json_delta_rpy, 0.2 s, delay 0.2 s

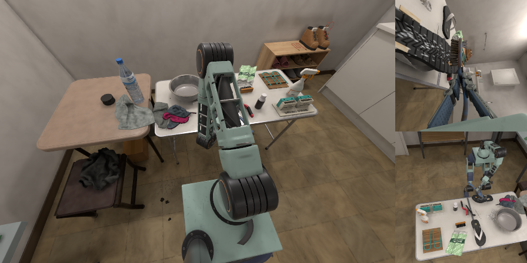R 474 -169 128, 64 -74 -18, 21 -6 98, 9. Base. Camera -10 124 730, 55 -9 -83, -16 -99 0

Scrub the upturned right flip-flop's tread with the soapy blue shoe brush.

{"arm": {"position": {"x": 4.8, "y": -46.6, "z": -18.3}, "grip": 0.00}}
